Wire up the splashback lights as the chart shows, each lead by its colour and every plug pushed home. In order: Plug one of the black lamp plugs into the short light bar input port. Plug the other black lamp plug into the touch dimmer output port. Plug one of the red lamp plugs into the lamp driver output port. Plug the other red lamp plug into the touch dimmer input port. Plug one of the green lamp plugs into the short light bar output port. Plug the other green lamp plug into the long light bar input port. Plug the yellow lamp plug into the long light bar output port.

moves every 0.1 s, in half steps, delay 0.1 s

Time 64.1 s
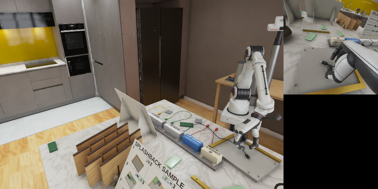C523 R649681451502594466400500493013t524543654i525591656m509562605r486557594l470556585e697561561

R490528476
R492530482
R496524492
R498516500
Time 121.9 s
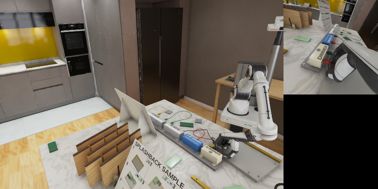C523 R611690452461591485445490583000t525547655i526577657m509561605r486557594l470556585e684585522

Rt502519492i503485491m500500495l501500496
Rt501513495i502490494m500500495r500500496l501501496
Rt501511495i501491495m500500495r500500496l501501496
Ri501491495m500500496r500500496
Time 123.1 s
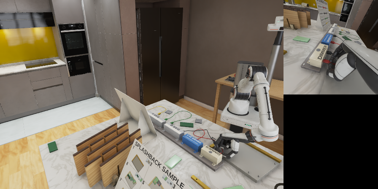C523 R611690451460590486448490585000t524552655i527575656m510562591r486559581l469559573e684587521

R490498496t504523487i504479487r500502499
R490498496500502500500
R488498494
hold
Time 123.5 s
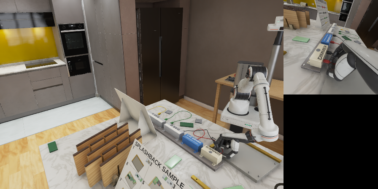C523 R611690451459590486450490586000t523553655i527575656m510564589r486561580l469559572e683587520

R486498492
hold
R484498492
R484498490
R482498490
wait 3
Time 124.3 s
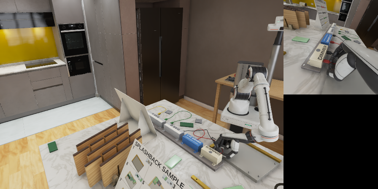C523 R611690451459590487450490586000t523553655i527575656m510564589r486561580l469559572e683587520

R492498496t504520489i504482489m500500501r500500501l500500501
R500500502t503508495i501495495m500500503r500498506l501499502
R500500502t502494500i499510499m499498509r500496512l501497506
Rt501489502i498516501m499498514r500498507l501497510
Rt501487503i498517502
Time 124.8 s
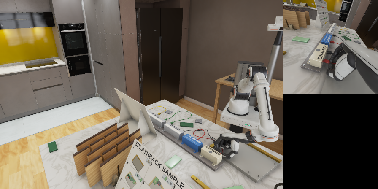C523 R611690451459590486450490586000t524553654i526577655m509563593r486559586l469558575e684587520

R500498504500502500500t501489502i499509502m500500507r500500503l501499505
Rt500494499i500502500r500498504l501500502
Ri500499500r500499504l501500502
R502494504l500500501
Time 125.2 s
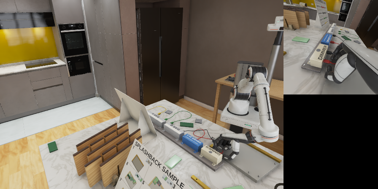C523 R611690451459590487451490586016t525539656i525592657m509562605r486557592l470555584e683587520

R506488506i499499500
R510474506t498502499
R510464512t499503500i500499500
R494462544500500498500t500503500
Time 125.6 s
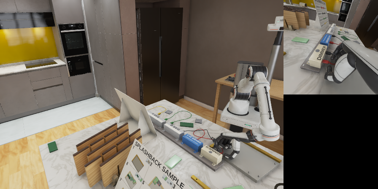C523 R612688451459590487450490586017t525539655i524592657m509562605r486557593l470555585e684586521

R474468580500498498500
R456478602500498496500
R450486606500498496500
R446492610500498496500
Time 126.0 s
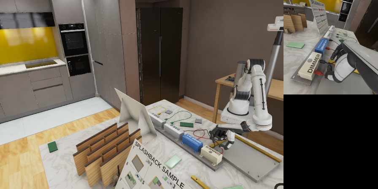C523 R608681466461591486449491586014t524542654i525591657m509562605r486557593l470555585e684576533

R446494612500498496500
R446496612500500496500
R446498608500500496500
R446498608500498496500
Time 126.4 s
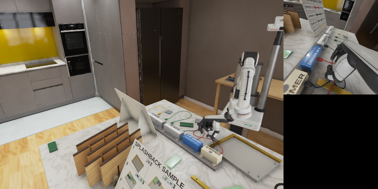C523 R596680489464592484447494585013t524542654i525591657m509562605r486557593l470555585e683567548

R446498608500498498500
R444498608500498498500
R444500608500498496500
R444500608
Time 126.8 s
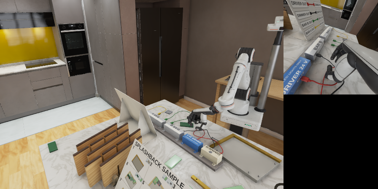C523 R584681512468593482445497583013t524542654i525591657m509562605r486557593l470555585e683563561

R444500608502500498500
R444502606502498498500
R444502604500498498500
R450504594
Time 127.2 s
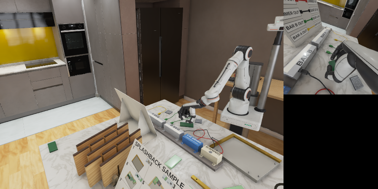C523 R574681532471594481443499582013t524542654i525591657m509562605r486557593l470555585e682561570

R456506578
R470512546
R482516516
R492510500
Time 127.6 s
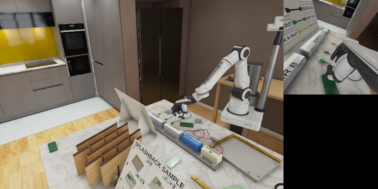C523 R563683551472594479442501581013t524542654i525591657m509562605r486557593l470555585e679561573

R498504500502500500500
hold
hold
R500498500
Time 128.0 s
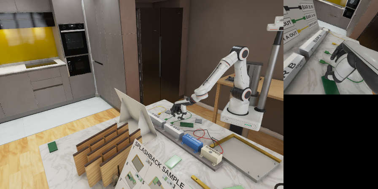C523 R562685551472594480442500582013t524542654i525591657m509562605r486557593l470555585e677562572

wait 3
R502498500
R502498498
hold
hold
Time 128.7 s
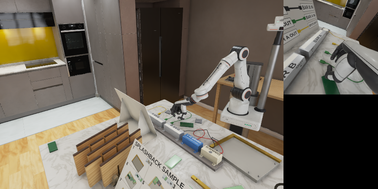C523 R562685551472594480442500582013t524542654i525591657m509562605r486557593l470555585e677562572

hold
R492504498
R484512496
R472518494
R466522494
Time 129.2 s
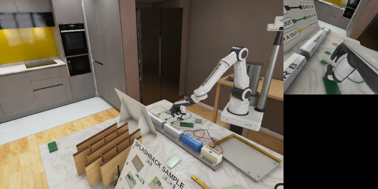C523 R560686551472594480442500582013t524542654i525591657m509562605r486557593l470555585e675563571

R468526494
R476528494
R486526496
R496520500
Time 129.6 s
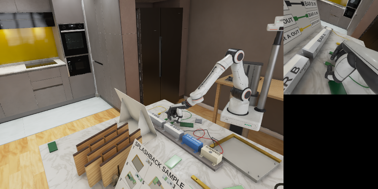C523 R553692549473594480442500582013t524542654i525591657m509562605r486557593l470555585e667566568

R502512502
R504510502
R502506500
R500504500
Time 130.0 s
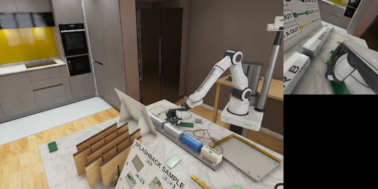C523 R553696549472594480442500582013t524542654i525591657m509562605r486557593l470555585e664568567

hold
R502502500
Rt500501500i500498500
Rt500504499i501495498m500500496r500501497l501501497
Rt500508497i501491496r500500496l501501496
Rt501515494i502485493m500500495r500500496
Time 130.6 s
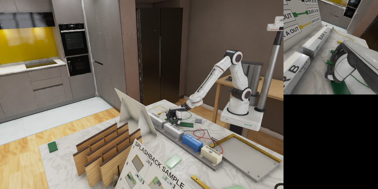C523 R553696549472594480442500582011t525543654i525589656m509562604r486557593l470556584e664568567

Rt502520492i503482492m500500495r500500496l501501496
Rt502514495i502487495r500500496
Rt502511496i502490496m500500496r500501496l501501497
Rt501507498i501494498m500500496r500501496l500501497
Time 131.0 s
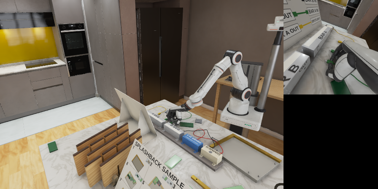C523 R553697549472594480442500582000t525550652i526581653m509562598r486557588l470557579e664568567

R500496500t500505498i501495498m500500496r500501496l500501497
R500490500t501506497i501494497m500500496r499501496l500501497
R500482502t501505497i501494497m500501496r499501496l500501497
R502474502t501508497i501492497l500501497
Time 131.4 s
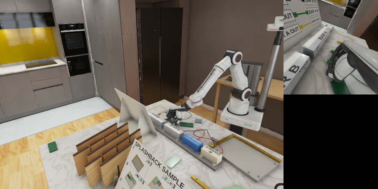C523 R553696549472594480442500582000t525551653i526582654m509562592r486558582l470559575e664568567

R504468498i501492498m500502498r500502498
R510458484500504500500l500500499
R520452468500506500500
R530472448502508500500t501511495i502489495r499501500
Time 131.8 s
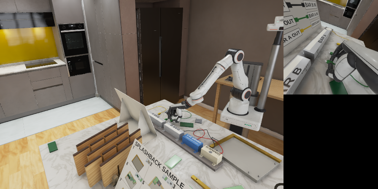C523 R553690548472594481443500582000t525551653i526581655m509563589r486560579l469560572e668566568

R534496436502508498500t502514494i503487494
R520514440500506498500t502516493i503485492
R500518454t503518492i503484491
R492516472t503520490i503482489
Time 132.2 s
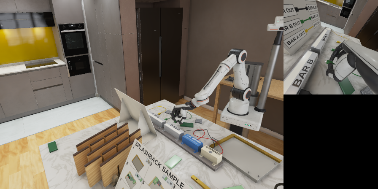C523 R559686536471594483448499585000t524551654i527581656m509564589r485561579l469559572e670566564

R490510486t503521489i503481488
R496504498500500500500
Rt503519490i504482489r500501499
Rt502515493i501486492m500501499l500501499
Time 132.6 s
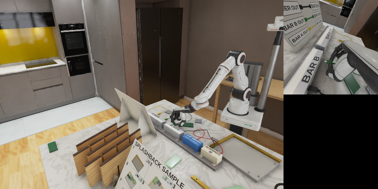C523 R557689532471594483448499586000t524551654i528581656m509564589r485561579l469559572e667568561

Rt502510495i500489494m500501498r500502498l500501498
Rt502509496i502491495r500501499l500500499
Rm500499500
Rl501499501
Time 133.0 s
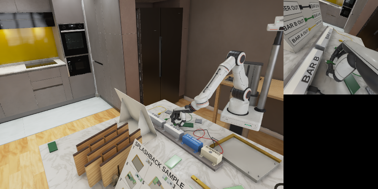C523 R557689532471594483448499585001t524551654i526581656m509565587r486562578l468560571e667568561

hold
R500498500
R494498496
R490498492502498500500
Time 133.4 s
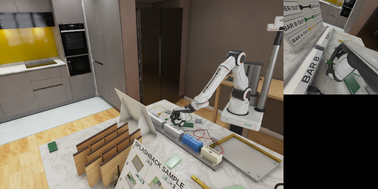C523 R557689531471594483448499585000t524551654i526581656m509564588r486562578l468559571e667568561

R488498490504498500500
R488496488504498502500
R490496490
R494498494
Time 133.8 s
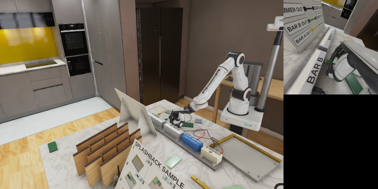C523 R554689529471595485447497585000t524551654i526581656m509564588r486562578l468559571e665570559

R496498498
R496498498
R496498498t502509496m500500501r500500501l501500501
R496498496t503510496i502490495
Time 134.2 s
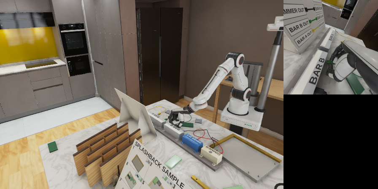C523 R553689528471594485447497585000t524551654i526581656m509564588r486562578l468559571e664570558

R496498496500502500500t503512495i502488494
R496498494500504500500t503514493i502486492
R494498494t504517493i503484491
R494498494500502500500t505519491i504482489
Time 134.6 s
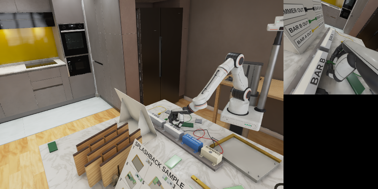C523 R552689528471595486449497586000t523551654i526581656m509564589r486562580l469559572e663571558

R494498494500504500500t505521490i504480488
R494498494t505520490
R494500496500502500500
R494498494
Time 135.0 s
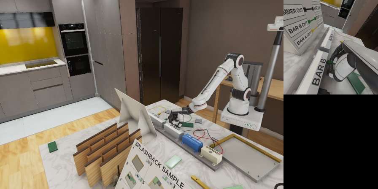C523 R552689528470595486451497587000t523551654i526581656m509564589r486562580l469559572e662572557

R492498494
R492498494500500500500
R492498494
R492498492
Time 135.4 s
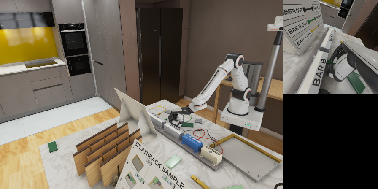C523 R552689527470594486452497587000t522551654i526581656m509564589r486562580l469559572e662572557

R490498492
R490498492
R492500494
R492498494
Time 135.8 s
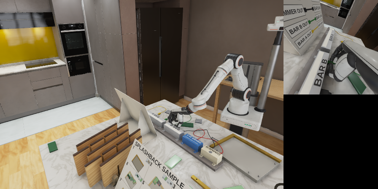C523 R551689527470594486452497587000t522551654i526581656m509564589r486562580l469559572e661572556

hold
R490498492
hold
R488498492t505520489i504480488
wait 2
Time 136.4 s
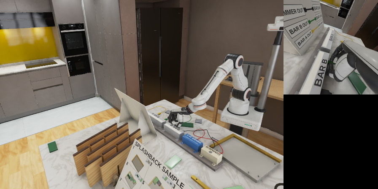C523 R551689527470594487452497588000t522551653i526581656m509564589r486562580l469559572e661573556

hold
R496498498500500500500t505515493i501485491
R500498500t502505498i500495497
R500500502t500499500i501500500
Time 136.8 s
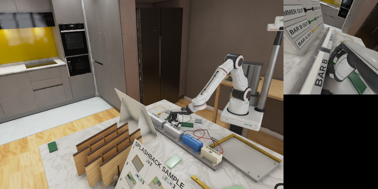C523 R551689526470594486452497588000t521552653i527581656m509564589r486562580l469559572e661573556

R500498502t500499500i501501500
R502494502t500498500i500502500
R504488502t501498500i500503500
R506478504t501494501i499507500m500499503r500499502l500499502
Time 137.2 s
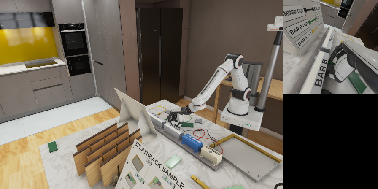C523 R551688527470594486452497588003t520549653i527583656m509564589r486562580l469559572e661572556

R510468510t502493501i498507500m500499508r500500505
R512462534498498500500t503495501m500497510r500498506l501497507
R512462564498496500500i498502500m500499510r500497509l501499504
R506474588498492500500m500500508r500497507l501498507
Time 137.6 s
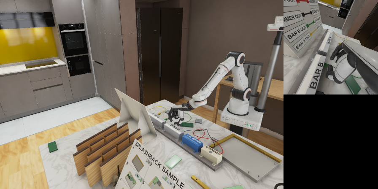C523 R553682531470594486451498587012t523543654i526590656m509561598r486560585l469557577e665569560

R500492600498492500500m500501506r500499503l501499506
R498504602498492498500r500500503
R498508600498492500500
R496512590498494500500l501500501
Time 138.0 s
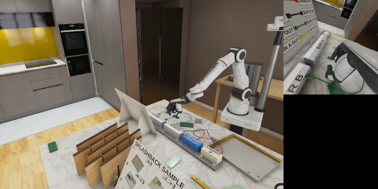C523 R552680552472594482445500584012t524543654i525591656m509562605r486558592l470556584e672564570

R496514574r500499502
R494516540500500502500
R494518512
R496512498502500500500
